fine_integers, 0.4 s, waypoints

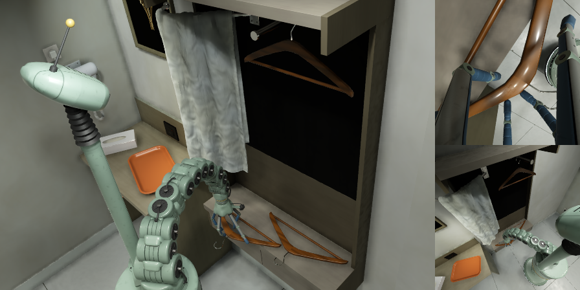R 375 409 11, 0 0 -100, -100 -4 0, 50, tips 0 -31 192, 132 -43 172, 19 26 192, -18 25 192, -132 -43 172. Camera 86 -889 1503, 19 78 -59, 93 -34 -15
37511,40885,1078,-22624,21775,-76,5040,0,-3110,19164,13171,-4279,17157,1879,2587,19184,-1830,2519,19168,-13175,-4281,17153

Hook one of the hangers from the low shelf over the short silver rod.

37245,40974,1020,-22622,21769,-55,2789,0,-1920,19066,13790,-4448,16497,1199,1701,19104,-1175,1592,19075,-13794,-4449,16494
